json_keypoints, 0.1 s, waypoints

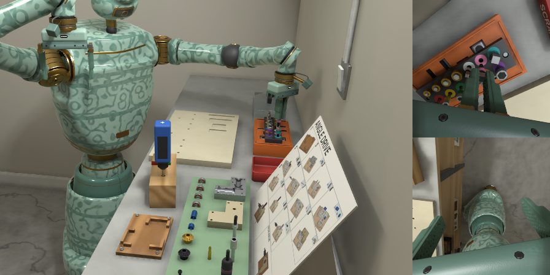R 378 -316 312, 1 0 -100, -53 -85 0, 110. L 670 298 128, -1 0 -100, -12 -99 1, 8. Base. Camera 1426 -858 631, -63 66 -40, 71 70 4
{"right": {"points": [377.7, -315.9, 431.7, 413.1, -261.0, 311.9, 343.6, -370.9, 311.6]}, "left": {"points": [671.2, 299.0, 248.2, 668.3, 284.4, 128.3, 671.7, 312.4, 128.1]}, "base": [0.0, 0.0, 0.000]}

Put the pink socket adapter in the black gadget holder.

{"right": {"points": [378.0, -315.9, 431.1, 412.7, -260.8, 311.2, 344.2, -371.3, 311.1]}, "left": {"points": [670.6, 298.1, 234.9, 669.7, 288.7, 114.9, 672.0, 308.6, 115.0]}, "base": [0.1, -0.4, 0.000]}
